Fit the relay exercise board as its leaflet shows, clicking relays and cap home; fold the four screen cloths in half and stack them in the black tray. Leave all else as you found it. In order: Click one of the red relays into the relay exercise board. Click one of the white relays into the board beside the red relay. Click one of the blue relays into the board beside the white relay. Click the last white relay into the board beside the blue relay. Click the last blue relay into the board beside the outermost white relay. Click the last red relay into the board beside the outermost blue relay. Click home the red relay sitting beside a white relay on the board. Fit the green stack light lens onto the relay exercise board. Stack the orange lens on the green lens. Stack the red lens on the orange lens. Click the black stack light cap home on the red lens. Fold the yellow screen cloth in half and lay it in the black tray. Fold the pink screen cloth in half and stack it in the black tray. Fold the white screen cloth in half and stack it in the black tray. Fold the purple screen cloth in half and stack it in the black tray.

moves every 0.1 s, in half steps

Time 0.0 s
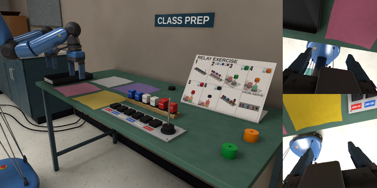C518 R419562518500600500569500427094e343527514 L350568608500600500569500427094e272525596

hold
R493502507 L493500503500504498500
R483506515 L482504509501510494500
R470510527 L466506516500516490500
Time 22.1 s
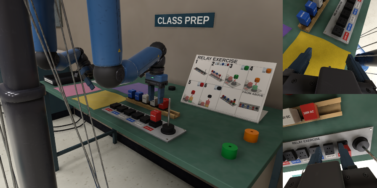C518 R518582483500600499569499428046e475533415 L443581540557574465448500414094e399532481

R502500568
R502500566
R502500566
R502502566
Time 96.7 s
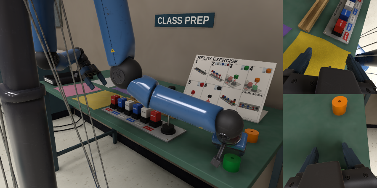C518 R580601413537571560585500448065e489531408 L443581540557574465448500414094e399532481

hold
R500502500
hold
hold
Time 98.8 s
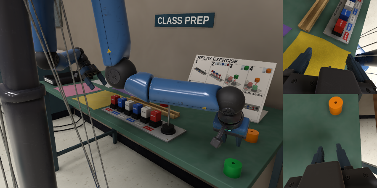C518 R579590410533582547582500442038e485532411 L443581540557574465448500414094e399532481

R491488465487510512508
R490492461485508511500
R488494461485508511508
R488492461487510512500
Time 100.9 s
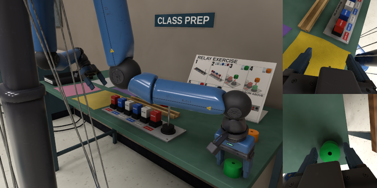C518 R572602388519597518569500427071e489532409 L443581540557574465448500414094e399532481

hold
hold
R500498500500500500497
hold
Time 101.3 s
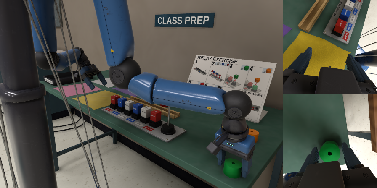C518 R572601388519597518569500427065e489532409 L443581540557574465448500414094e399532481

R500500500500500500497
R500500500
R500500500500500500497
hold
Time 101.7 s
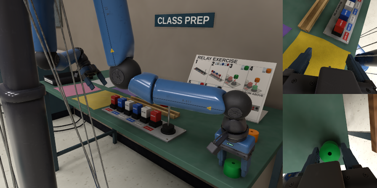C518 R572601388519597518569500427059e489532409 L443581540557574465448500414094e399532481

R500500500500500500497
hold
R500498500500500500497
hold
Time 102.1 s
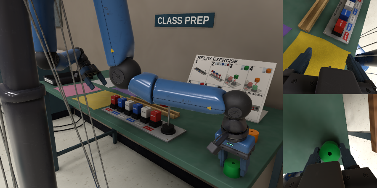C518 R572601388519597518569500427053e489532409 L443581540557574465448500414094e399532481

R500500500500500500497
hold
R500500500500500500497
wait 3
R500492502
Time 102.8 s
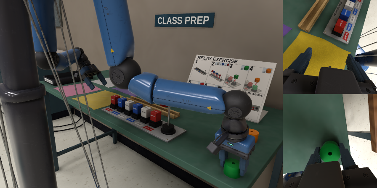C518 R572601388519597518569500427049e489532409 L443581540557574465448500414094e399532481

R501484506
R500476508
R502470509
R502472509
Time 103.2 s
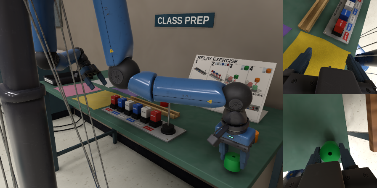C518 R572596390519597518569500427049e488532410 L443581540557574465448500414094e399532481

R501480506
R499490504
hold
hold
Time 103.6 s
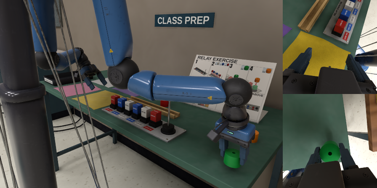C518 R572594391519597518569500427049e487532410 L443581540557574465448500414094e399532481

R499492512
R500484529500502500500
R498478549
R495472560500504500500
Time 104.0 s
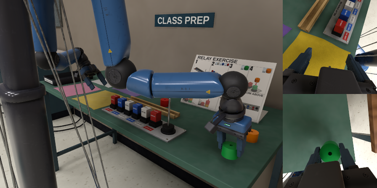C518 R572590398519597517568500426049e485532411 L443581540557574465448500414094e399532481

R494470566
R496470567500504500500
R496470567500504500500
R497468565502504500500
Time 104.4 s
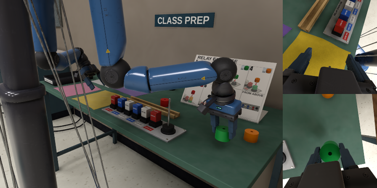C518 R571583413519597516565499424049e481533414 L443581540557574465448500414094e399532481

R493470564502504500500
R489470561502504500500
R485468560502506498500
R480468557500506498500
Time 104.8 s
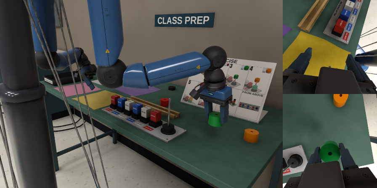C518 R568577427521597516562499421049e478533415 L443581540557574465448500414094e399532481

R472468553500508500500
R469466551502510500500
R461466547502512500500
R458466544500512500500
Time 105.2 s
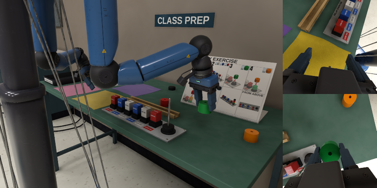C518 R561569438522597514555499417049e473533414 L443581540557574465448500414094e399532481

R454468541500512502500
R454468541502512500500
R452468541502512500500
R451468539500512500500
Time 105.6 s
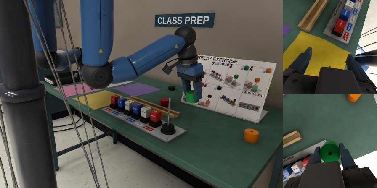C518 R550562447523597512547499412049e468532412 L443581540557574465448500414094e399532481

R446476532500510500500
R440484522502506502500
R434494511
R434500504
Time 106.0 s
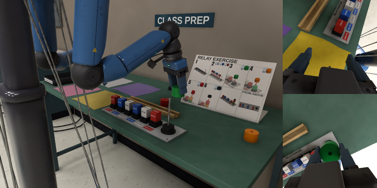C518 R537559451523597511543500410049e461531406 L443581540557574465448500414094e399532481

R449506501500500500500
R467510499
R486508499
hold
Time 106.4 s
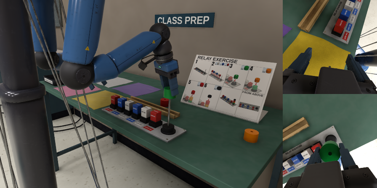C518 R531561451524597511543499410049e455529401 L443581540557574465448500414094e399532481

hold
hold
R500502500
R500504502
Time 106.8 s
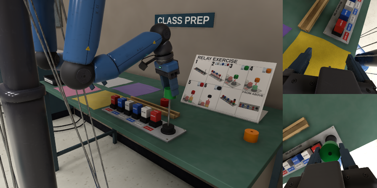C518 R531561451523597511543500410049e455529401 L443581540557574465448500414094e399532481

R500506502
R500508500
R500510498
R500512500
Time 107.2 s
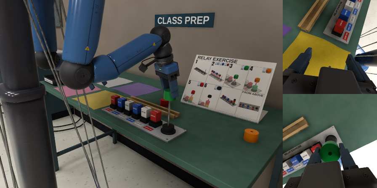C518 R531563451523597511543500410049e455529401 L443581540557574465448500414094e399532481

R500514500
R500516500
R500522500
R500526500
